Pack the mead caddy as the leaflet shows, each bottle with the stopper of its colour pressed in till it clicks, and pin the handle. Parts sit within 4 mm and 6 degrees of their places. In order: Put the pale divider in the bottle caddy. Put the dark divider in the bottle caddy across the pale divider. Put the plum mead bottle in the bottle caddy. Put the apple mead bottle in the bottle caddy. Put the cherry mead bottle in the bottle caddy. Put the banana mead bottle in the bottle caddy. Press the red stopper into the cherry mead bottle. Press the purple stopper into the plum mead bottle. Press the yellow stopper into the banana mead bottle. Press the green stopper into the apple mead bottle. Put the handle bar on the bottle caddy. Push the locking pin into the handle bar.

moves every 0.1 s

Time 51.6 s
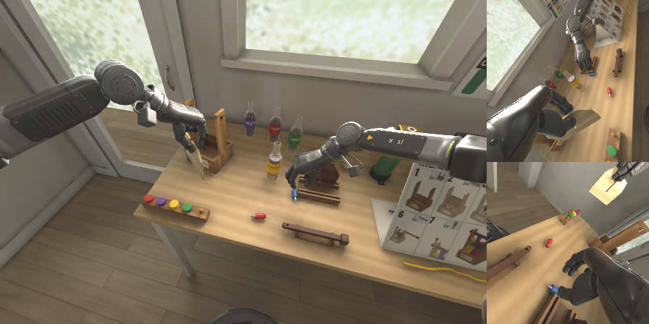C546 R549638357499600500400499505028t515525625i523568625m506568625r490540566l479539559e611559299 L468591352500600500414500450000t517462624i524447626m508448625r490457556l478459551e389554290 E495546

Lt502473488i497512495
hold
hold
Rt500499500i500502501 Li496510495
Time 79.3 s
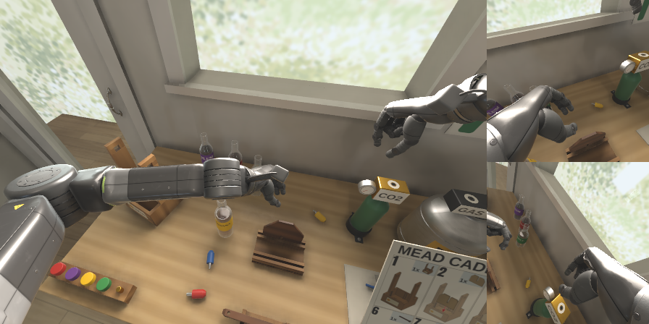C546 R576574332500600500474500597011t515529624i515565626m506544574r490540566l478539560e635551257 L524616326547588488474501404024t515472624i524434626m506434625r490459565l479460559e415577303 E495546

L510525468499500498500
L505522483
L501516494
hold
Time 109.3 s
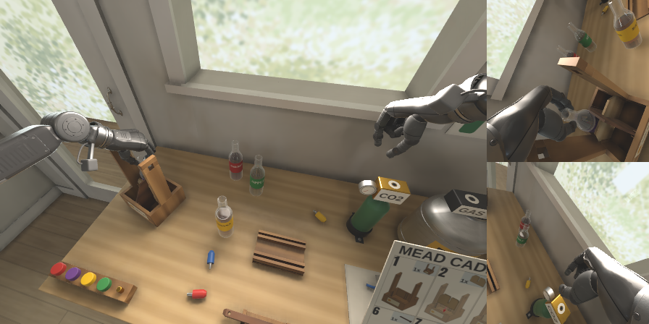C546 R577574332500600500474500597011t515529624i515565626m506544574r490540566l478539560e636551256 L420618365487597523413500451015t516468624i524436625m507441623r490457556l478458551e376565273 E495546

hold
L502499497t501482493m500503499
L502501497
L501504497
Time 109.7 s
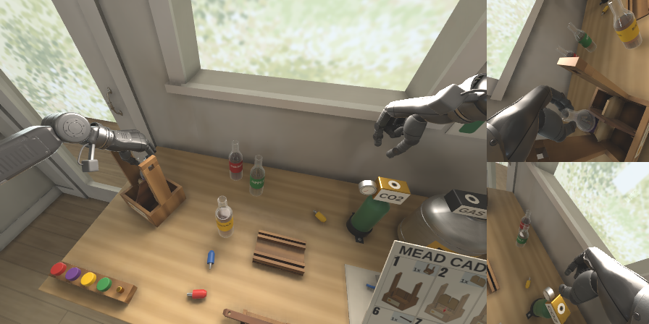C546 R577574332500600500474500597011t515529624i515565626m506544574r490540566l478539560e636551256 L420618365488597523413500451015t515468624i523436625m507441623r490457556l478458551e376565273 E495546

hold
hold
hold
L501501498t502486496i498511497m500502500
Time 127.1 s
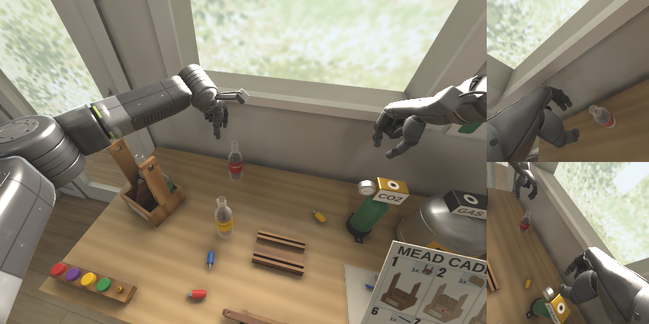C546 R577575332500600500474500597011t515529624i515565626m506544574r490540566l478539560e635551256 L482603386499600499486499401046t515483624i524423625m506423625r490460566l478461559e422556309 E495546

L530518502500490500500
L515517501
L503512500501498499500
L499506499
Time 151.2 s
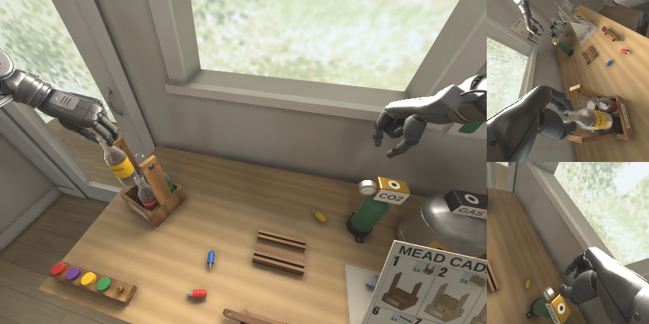C546 R577574332500600500474500597011t515529624i515565626m506544574r490540566l478539560e636551256 L411585352502597525400500507017t515469624i523436625m506438625r490457556l478458551e374555272 E495546

hold
L496505501500501500500
L493513503501502501500
L494521502
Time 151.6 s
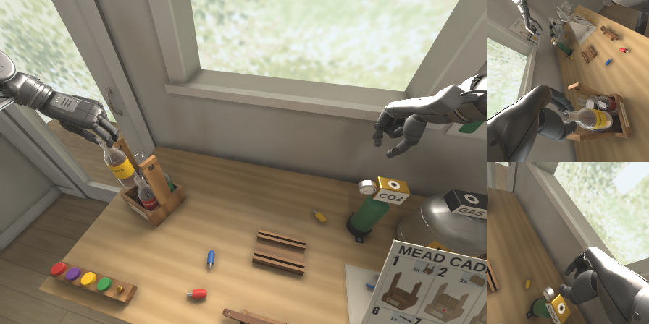C546 R577574333500600500474500597011t515529624i515565626m506544574r490540566l478539560e636551256 L410588353502597526400500508017t515469624i523436625m506439625r490457556l478458551e374556272 E495546

L497524500
L499525499
L500525499
L500526499
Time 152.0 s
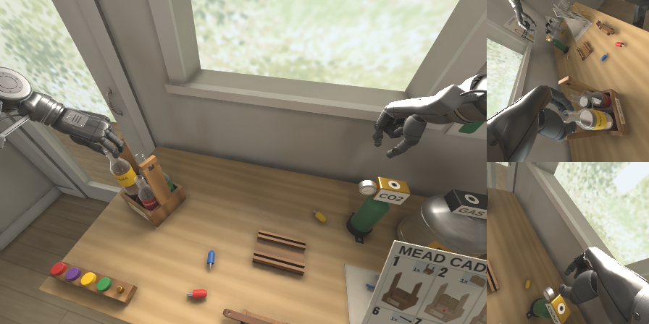C546 R577574332500600500474500597011t515529624i515565626m506544574r490540566l478539560e636551256 L409599353502597526400499508017t515469624i523436625m506438625r490457556l478458551e374560271 E495546

L500526499e500508499
L500527499e500507499
L500526499e500507499
L500522498
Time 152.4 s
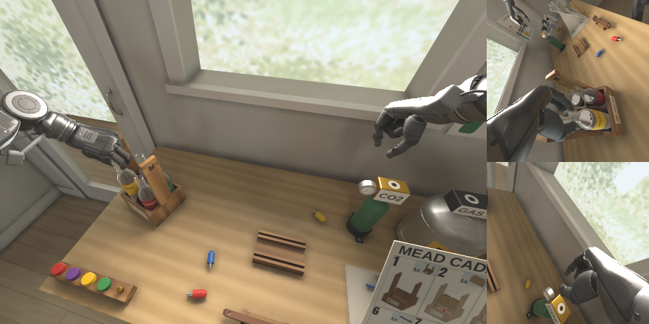C546 R577574332500600500474500597011t515529624i515565626m506544574r490540566l478539560e636551256 L409609353502597526400499508017t515469624i523436625m506439625r490457556l478458551e374564271 E495546

L500514498
L500506499
hold
hold
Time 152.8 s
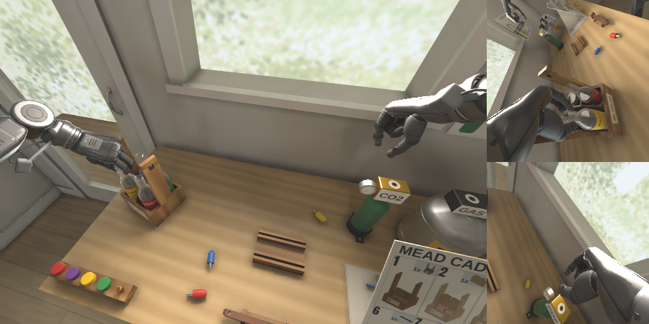C546 R577574332500600500474500597011t515529624i515565626m506544574r490540566l478539560e636551256 L409615353502596526400499508017t515469624i523436625m506439625r490457556l478458551e375565271 E495546

hold
L500500499
L500503499
L501505500499501499500
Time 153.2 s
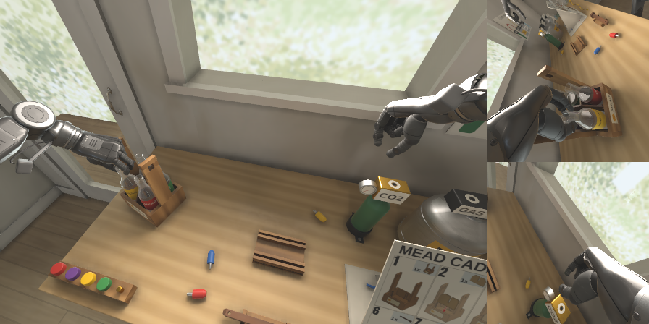C546 R577574332500600500474500597011t515529624i515565626m506544574r490540566l478539560e636551256 L409616353502596526400499508017t515469624i523436625m506439625r490457556l478458551e375566271 E495546

L501504500
L501503500
L500502499
L500501499
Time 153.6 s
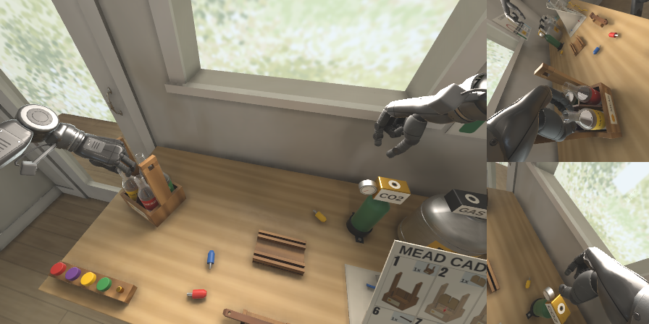C546 R577574332500600500474500597011t515529624i515565626m506544574r490540566l478539560e636551256 L409618354503597525400500509017t515469624i523436625m506438625r490457556l478458551e375567272 E495546

hold
hold
hold
L500501499t501490497i499506498m500504498
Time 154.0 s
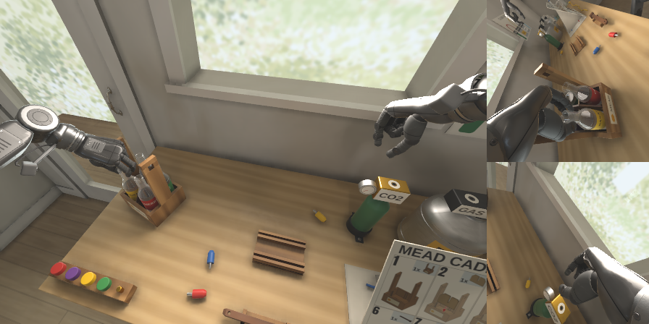C546 R577574333500600500474500597011t515529624i515565626m506544574r490540566l478539560e636551257 L409618354503597525400500509017t515469624i523437625m506438625r490457556l478458551e375567272 E495546

Lt501500500i500500501m500501500
Lt500501500i500499500m500499500
Lt500501500i500499500m500498500
Lt500502500i500498500m500498500
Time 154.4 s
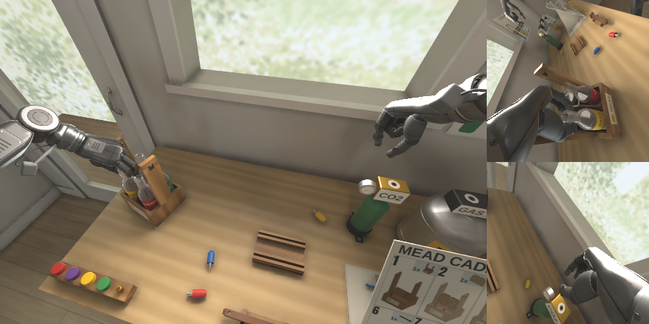C546 R577574333500600500474500597011t515529624i515565626m506544574r490540566l478539560e636551257 L409618354503597525400500509021t515471625i524435625m506437625r490457556l478458551e375567272 E495546

Lt500502500i500497500m500497500
Lt500505500i500494500m500494500r500500503l500502502
Li500496500m500494500r500501504l500501503
Li500499500r500503504l501502505
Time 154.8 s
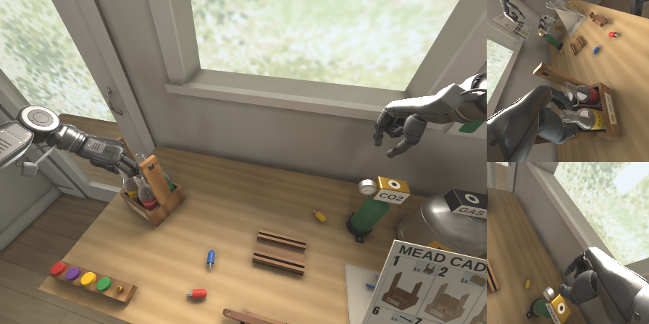C546 R577574332500600500474500597011t515529624i515565626m506544574r490540566l478539560e636551257 L409618354503597525400500509030t514476625i524429625m506431625r490458559l478459553e375567272 E495546

Lm500499500r500502505l500501503
L500492499t501502500i500499500m500499500r500501505
L500481499r500499503l500500502
L500469497500497500500t500501500r500500502
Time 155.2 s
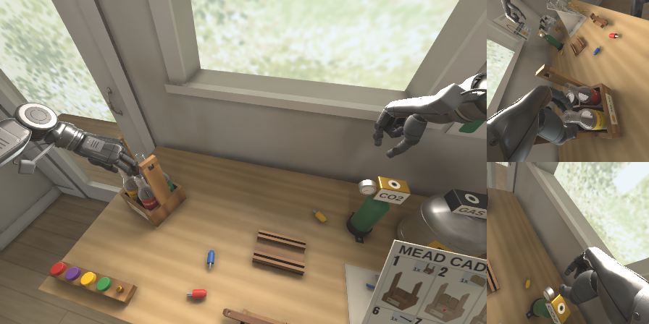C546 R577574332500600500474500597011t515529624i515565626m506544574r490540566l478539560e636551256 L409615354503597525400500509034t515477624i524429625m506429625r490460564l478460556e375566272 E495546

L500462493499492499500r500500502
L499459489498487499500l500500502
L499459486498484498500e487481478
L500460485498482498500l501500501e488482479
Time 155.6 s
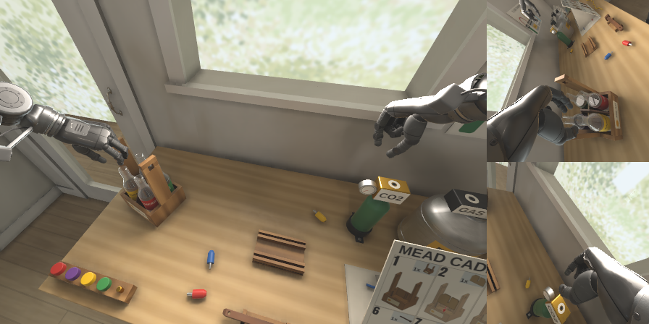C546 R577574332500600500474500597011t515529624i515565626m506544574r490540566l478539560e636551257 L409600350500597524400501493034t515478624i524429625m506429625r490460566l478460559e371560266 E495546

L500462485498482497500l501501501
L500468488498485498500
L499476491498489498500
L500486495499494499500
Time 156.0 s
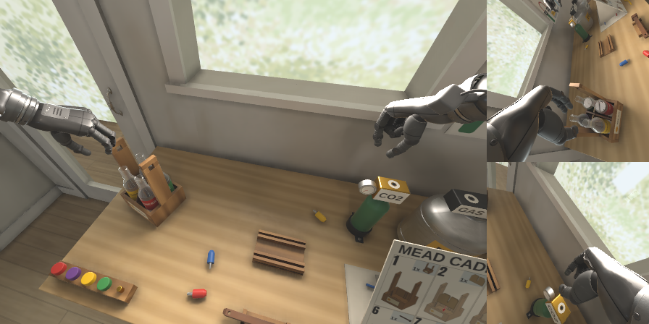C546 R577574333500600500474500597011t515529624i515565626m506544574r490540566l478539560e636551257 L409587345498598521404504472034t515478624i524429625m506429625r490460566l479461560e368556259 E495546

L500494498
hold
L500499500
hold
hold
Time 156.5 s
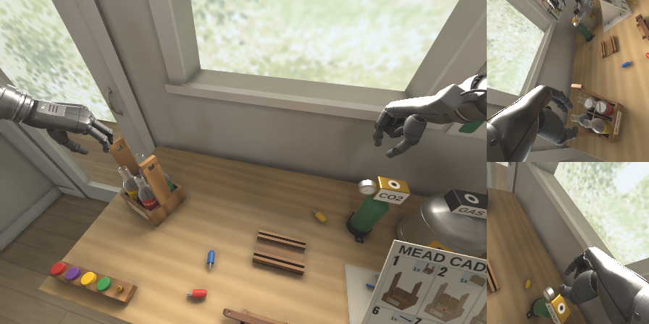C546 R577574333500600500474500597011t515529624i515565626m506544574r490540566l478539560e636551257 L409586345498598520405504470034t515478624i524429625m506429625r490460566l479461560e368555258 E495546

B499504498
B497510494
B494518489
B492526484
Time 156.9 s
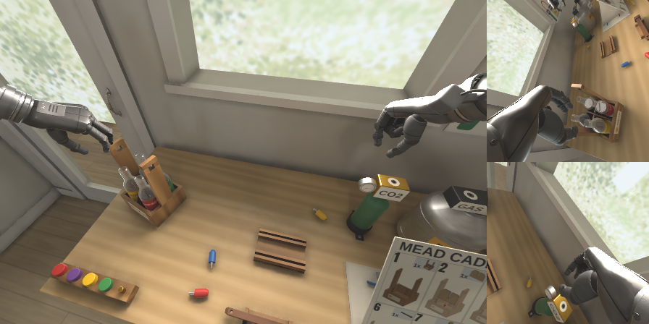C546 R576574332500600500474500597011t515529624i515565626m506544574r490540566l478539560e634551256 L408585344497598520405504470034t515478624i524429625m506429625r490460566l479461560e366555257 E495546

B490534480
B488541476
B487547473
B486552469
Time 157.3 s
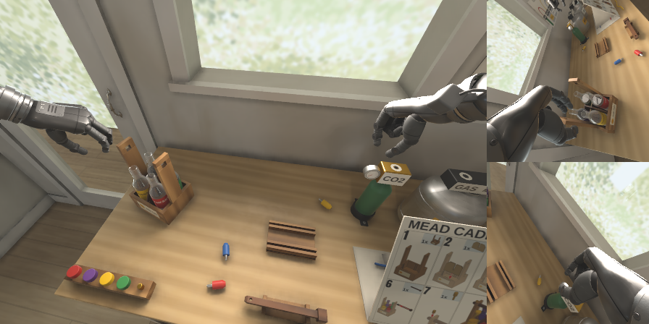C546 R576574333500600500474500597011t515529624i515565626m506544574r490540566l478539560e635551257 L408586345498598520405504470034t515478624i524429625m506429625r490460566l479461560e367555258 E495546

B484557466
B483562463
B482565462
B482567461
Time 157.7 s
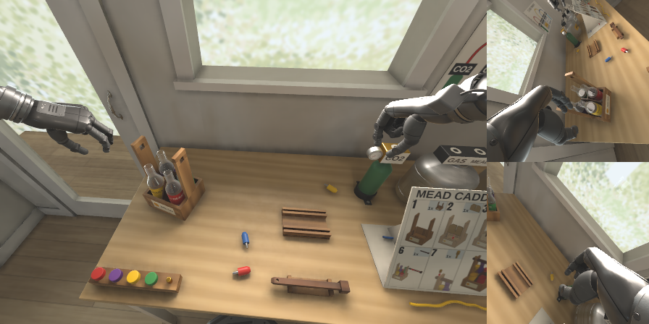C546 R576574333500600500474500597011t515529624i515565626m506544574r490540566l478539560e632551253 L408585345498598520405504470034t515478624i524429625m506429625r490460566l479461560e364555259 E495546

B481568459
B481570458
B481569459
B482568460
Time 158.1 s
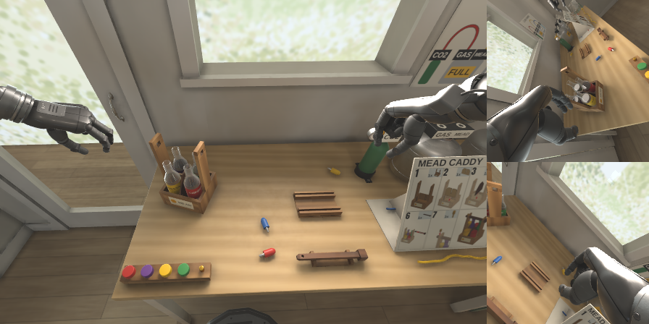C546 R577574333500600500474500597011t515529624i515565626m506544574r490540566l478539560e633551254 L409585345498598521405504470034t515478624i524429625m506429625r490460566l479461560e364555259 E495546

B482566461
B483563463
B484558466
B485554468
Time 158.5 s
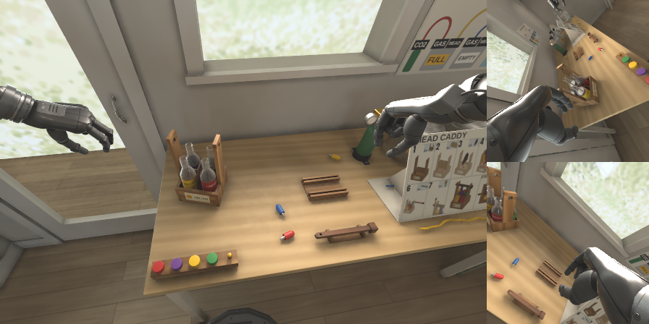C546 R577574333500600500474500597011t515529624i515565626m506544574r490540566l478539560e637551257 L409586345498598521405504470034t515478624i524429625m506429625r490460566l479461560e368555259 E495546

B486549471
B487544474
B489537478
B491529482
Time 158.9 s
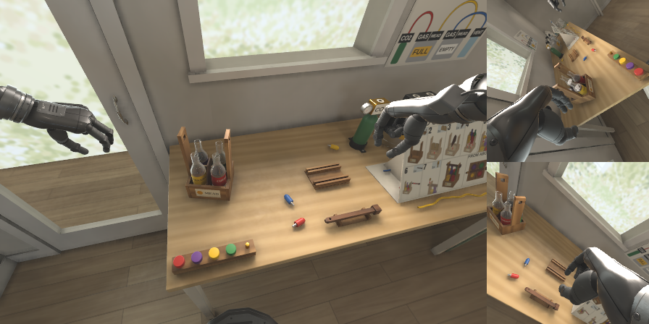C546 R577574333500600500474500597011t515529624i515565626m506544574r490540566l478539560e637551257 L409586345498598521405504470034t515478624i524429625m506429625r490460566l479461560e368555259 E495546

B494521487
B496514492
hold
hold
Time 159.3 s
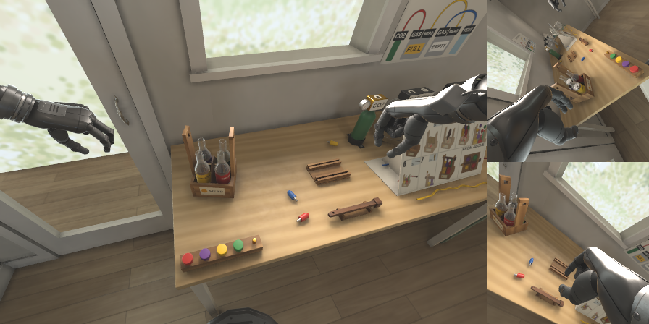C546 R577574333500600500474500597011t515529624i515565626m506544574r490540566l478539560e637551257 L409586345498598521405504470034t515478624i524429625m506429625r490460566l479461560e369555259 E495546

hold
hold
hold
hold
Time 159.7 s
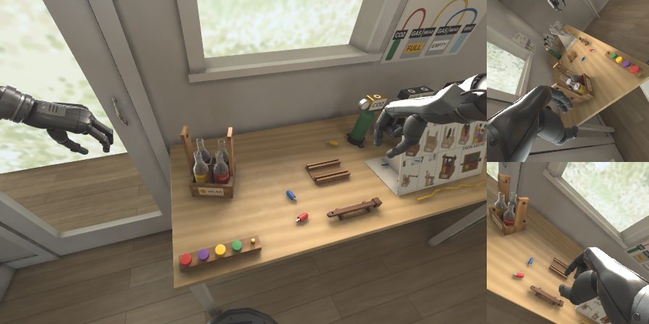C546 R577574332500600500474500597011t515529624i515565626m506544574r490540566l478539560e636551256 L408586345498598520405504470034t515478624i524429625m506429625r490460566l479461560e367555258 E495546

Rt500499501i500502501m500500501
Rt500491502i500511502m499501507
Rt500478502i501523502m498509530
Rt500467499i504530499m498536546
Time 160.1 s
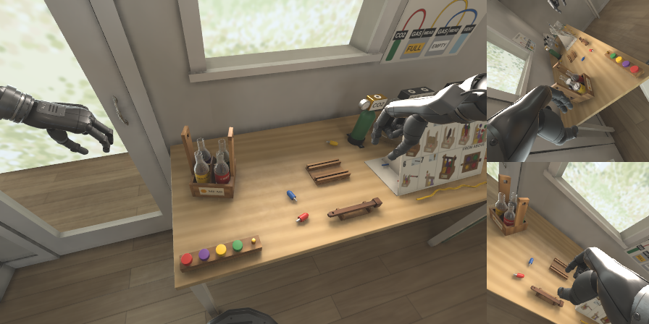C546 R577574333500600500474500597020t515523626i515573627m506544580r490540566l478539560e636551257 L409586345498598520405504470034t515478624i524429625m506429625r490460566l479461560e368555258 E495546

Rt500469497i505526497m498557539
Ri506517497m502551519
Ri505508498m503525502
Rm502510499
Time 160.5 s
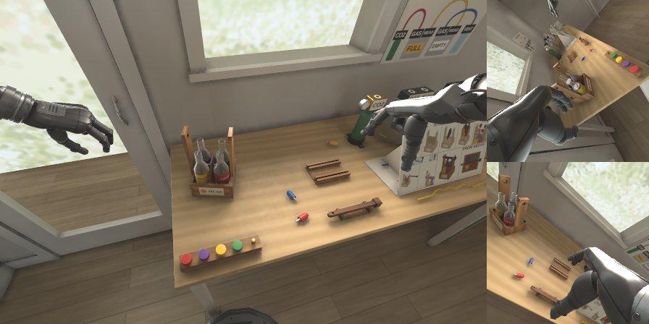C546 R577574333500600500474500597096t515489623i521604625m505601626r490540566l478539560e636551257 L409586345498598520405504470034t515478624i524429625m506429625r490460566l479461560e368555258 E495546

hold
hold
R481510494501495499500t500504501i500495501m500492500
R461520489501490499500t500510501i500489501m500487500
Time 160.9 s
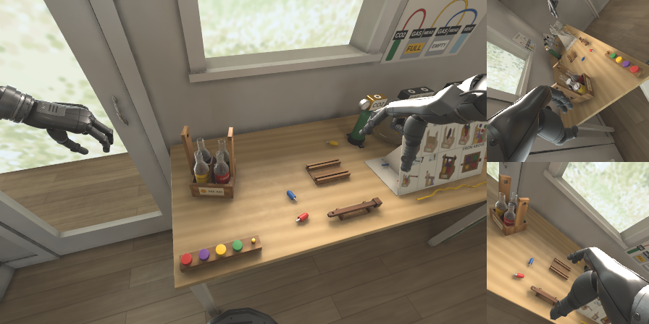C546 R575575332500600501472499596096t515489623i524604625m506604625r490540566l478539560e636551257 L409586345498598520405504470034t515478624i524429625m506429625r490460566l479461560e367555258 E495546

R450526486501488498500t500513501i500488500m500487500
R450525487501488499500t500512500i500489500m500488500
R451526487502488499500t500511500i500488500m500488500
R452526486502488499500t500512500i500487500m500488500
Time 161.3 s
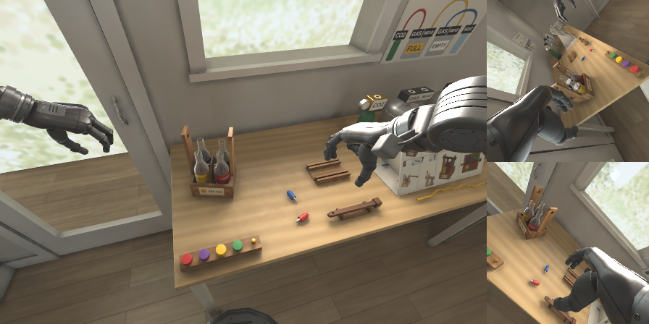C546 R554586327503600503456499590067t515505624i523588625m506586625r490540566l478539560e633553268 L409586345498598520405504470034t515478624i524429625m506429625r490460566l479461560e368555258 E495546

R452526486502488499500t500512500i500489500m500494500
R451525486501488499500t500504500i500495500m500495500e480508541
R451525486501487499500t500503500i500497500m500496500e473511543
R451525486502487498500t500499500i500499500m500500501e470516544
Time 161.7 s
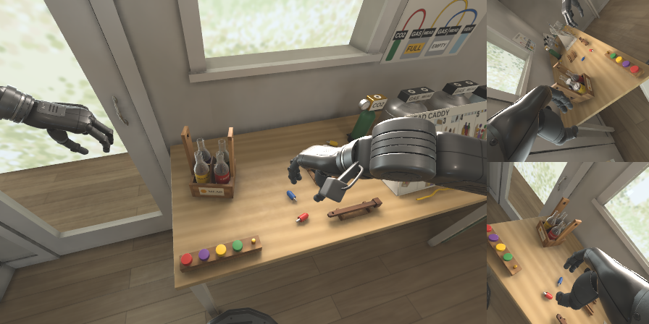C546 R535597321504600505441498581048t515514624i523577625m506578625r490540566l478539560e625558284 L409586345498598521405504470034t515478624i524429625m506429625r490460566l479461560e368555258 E495546

R451526486502488499500t501504500i500497500m500499500r500500499l501500499e464519543
R452525486502488499500t500502500i500499500r500499500l501500500
R452525486502488499500t500503500i500499500m500497500r500499500
R453525485502488499500t500501500i500501500m500499500r500500501
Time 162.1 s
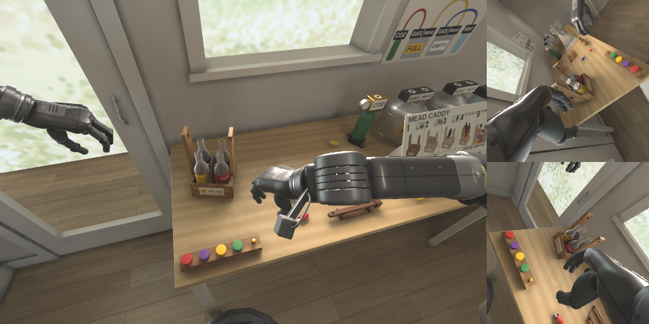C546 R514607316505599509428498569044t515517625i523575625m506576625r490540566l479539559e609566301 L409586345498598520405504470034t515478624i524429625m506429625r490460566l479461560e368555258 E495546

R453525485501488499500
R453525486501488499500
R453525486502488499500
R453525486502488499500e451518516
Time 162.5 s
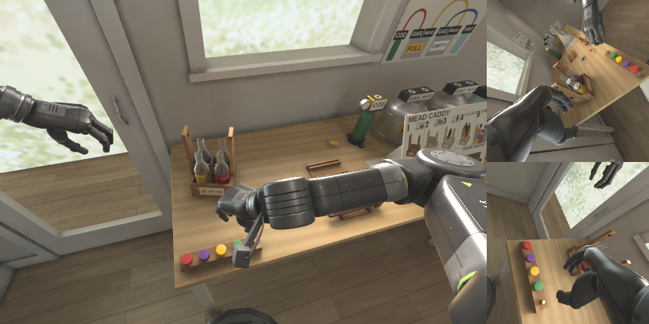C546 R497617311506599511418498558044t515517624i523576625m506576625r490540566l479539560e589576311 L409586345498598520405504470034t515478624i524429625m506429625r490460566l479461560e368555258 E495546

R453525486502488499500e452515513
R453525486502487499500
R453525485502487499500
R454525486502488499500
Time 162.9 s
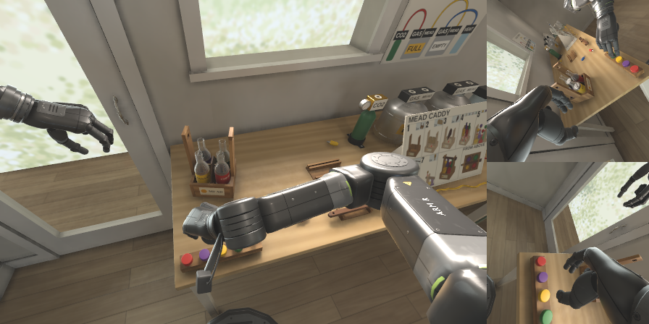C546 R478627306506599514409499542044t515517624i523576625m506576625r490540566l479539560e570582315 L409586345498598520405504470034t515478624i524429625m506429625r490460566l479461560e368555258 E495546

R459527487502490499500
R466528489501491500500
R480525493501494500500e480510496
R493519498
